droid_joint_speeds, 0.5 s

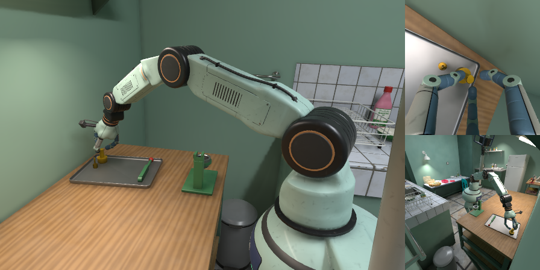R joints 27 61 55 7 26 56, 701 -366 896, 48 -24 -84, -2 -97 26, 32, tips 0 -24 146, 21 12 145, -20 12 145. Torso joints 295. Base. Camera 137 503 1324, 15 -92 -36, -98 -17 4

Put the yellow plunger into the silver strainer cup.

[0.00, 0.06, -0.02, 0.01, -0.04, -0.01, 0.82, 0.000, 0.007, -0.001, -0.007, -0.005, 0.000, 0.010, -0.006, -0.002, 0.000, 0.000, 0.000, 0.000]
